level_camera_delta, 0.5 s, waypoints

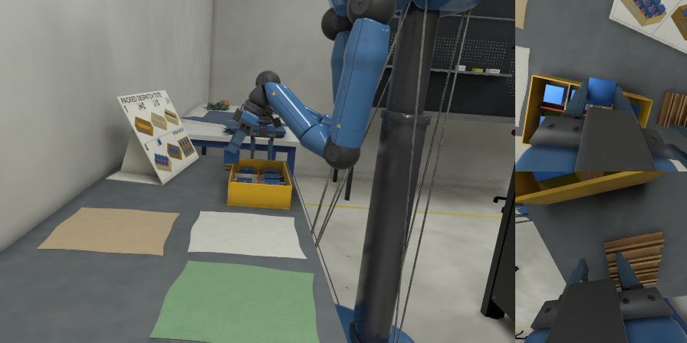R 36 331 1545, 0 100 0, -100 0 -1, 53. L -58 256 1290, -42 91 -3, -6 0 100, 48. Base. Camera 1193, 2 25 97, 100 -7 0

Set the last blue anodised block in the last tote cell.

R500500500500500500500 L545518529500505500490 B500500500
